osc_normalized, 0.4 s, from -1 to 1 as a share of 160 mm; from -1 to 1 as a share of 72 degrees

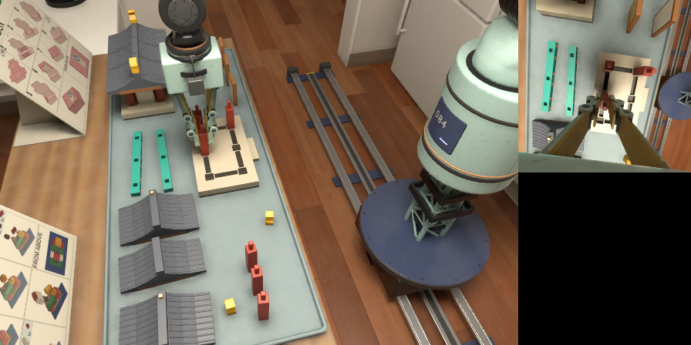R 797 -57 97, 0 0 -100, -100 0 0, 19. Camera 820 652 771, -15 -63 -76, -97 23 0

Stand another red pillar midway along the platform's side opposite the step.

[0.001, 0.000, -0.048, 0.000, 0.000, 0.000, 0.87]
